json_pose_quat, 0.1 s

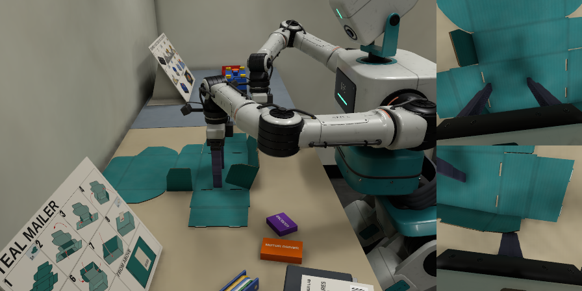R 371 -157 822, 2 18 -98, -1 -98 -18, 0. L 497 50 815, 1 0 -100, -2 -100 0, 99. Base. Camera 424 1029 1358, 7 -91 -42, -100 -5 -5
{"right": {"position": [0.371, -0.157, 0.822], "rotation": [0.088, -0.996, 0.006, -0.007], "gripper": 0.000}, "left": {"position": [0.497, 0.050, 0.815], "rotation": [0.000, 1.000, -0.009, 0.005], "gripper": 0.099}, "base": [0.000, 0.000, 0.000]}

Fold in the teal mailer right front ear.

{"right": {"position": [0.401, -0.159, 0.837], "rotation": [0.086, -0.996, 0.009, -0.026], "gripper": 0.001}, "left": {"position": [0.495, 0.052, 0.801], "rotation": [-0.001, 1.000, -0.009, 0.001], "gripper": 0.100}}
